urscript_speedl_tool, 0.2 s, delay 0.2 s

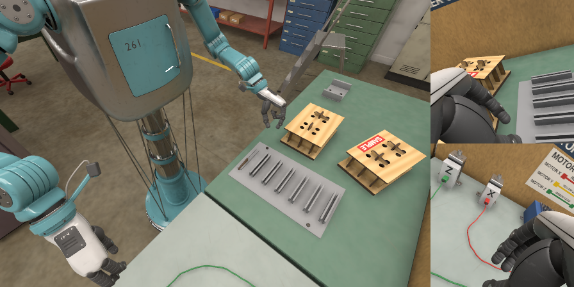R -215 470 112, 12 99 8, 56 0 -83, 23, tips 15 28 124, 21 65 126, 4 66 125. L 202 540 572, 1 91 -43, -96 13 26, 9, tips 15 -30 124, 16 -64 125, 7 -43 74. Base. Camera 1587, -2 74 67, 100 2 0

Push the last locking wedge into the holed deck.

speedl(in_tool([0.000, 0.000, 0.000, 0.00, 0.00, 0.00]), a=5) # right
rq_move(195) # right
set_thumb([0.000, 0.000, 0.000]) # right
set_index([0.000, 0.000, 0.000]) # right
set_middle([0.000, 0.000, 0.000]) # right
speedl(in_tool([0.024, 0.071, 0.146, -0.32, 0.00, 0.36]), a=5) # left
rq_move(231) # left
set_thumb([0.000, 0.000, 0.000]) # left
set_index([0.000, 0.000, 0.000]) # left
set_middle([0.000, 0.000, 0.000]) # left
set_base([0.000, 0.000, 0.00])
